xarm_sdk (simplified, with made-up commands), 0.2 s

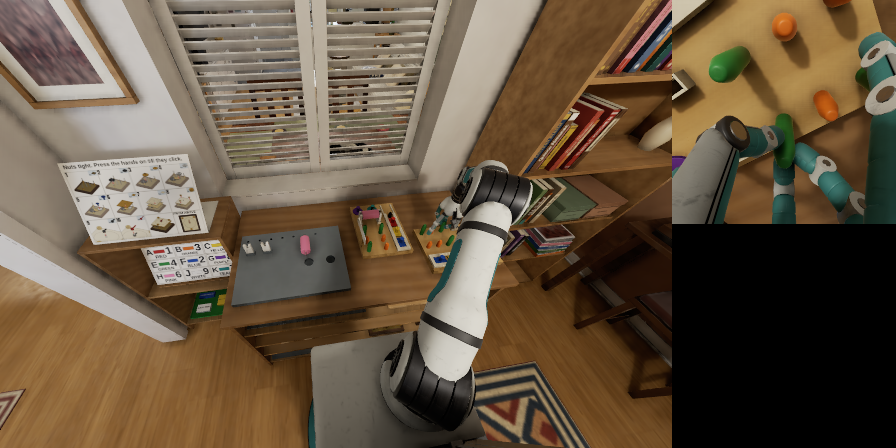R 606 -391 81, 3 0 -100, 100 9 3, 10, tips 0 -13 145, 89 -29 145, 8 11 145, -8 10 146, -89 -29 145. Base. Head -8 48. Camera 20 174 815, 66 -9 -74, -14 -99 0
arm.set_servo_cartesian([606.4, -391.4, 80.6, 178.1, 0.1, 95.4])
arm.set_gripper_position(56)
arm.move_thumb(0.0, -13.4, 145.2)
arm.move_index(89.2, -29.1, 145.4)
arm.move_middle(7.7, 11.0, 145.5)
arm.move_ring(-7.5, 10.5, 145.7)
arm.move_little(-89.0, -29.3, 145.4)
base.move(0.0, 0.0, 0.0)
head.move(-8.1, 48.0)

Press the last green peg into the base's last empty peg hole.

arm.set_servo_cartesian([605.6, -390.3, 67.7, 178.2, 0.0, 95.4])
arm.set_gripper_position(144)
arm.move_thumb(0.0, 19.9, 117.2)
arm.move_index(89.0, -29.2, 145.5)
arm.move_middle(-12.3, -18.6, 114.8)
arm.move_ring(12.8, -17.9, 116.7)
arm.move_little(-88.9, -29.4, 145.5)
base.move(0.1, 0.2, 0.0)
